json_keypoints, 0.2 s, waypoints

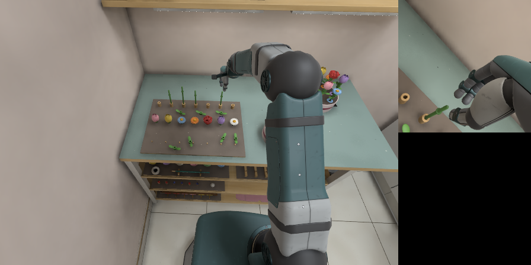R 720 164 163, 0 0 -100, 98 22 0, 17, tips 15 31 125, 24 62 126, 6 63 125. Camera 12 183 790, 56 8 -82, 14 -99 0
{"arm": {"points": [720.2, 164.4, 283.0, 702.3, 160.1, 163.0, 737.9, 168.2, 163.0], "thumb": [14.5, 31.2, 124.8], "index": [23.7, 62.5, 125.5], "middle": [6.0, 63.0, 125.2]}}

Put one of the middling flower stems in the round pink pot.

{"arm": {"points": [720.6, 167.9, 275.7, 702.8, 163.4, 155.7, 738.3, 171.4, 155.6], "thumb": [14.6, 31.6, 124.8], "index": [23.7, 61.8, 125.6], "middle": [6.0, 63.1, 125.2]}}
